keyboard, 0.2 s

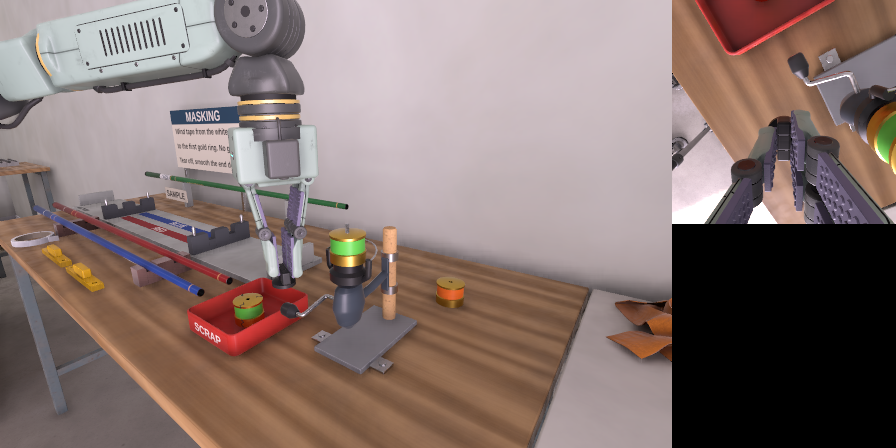R -67 155 394, 0 100 0, 93 0 37, 10. Camera 309, -1 28 96, 100 3 0

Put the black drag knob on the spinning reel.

> d24 r40 w11 q12 x3
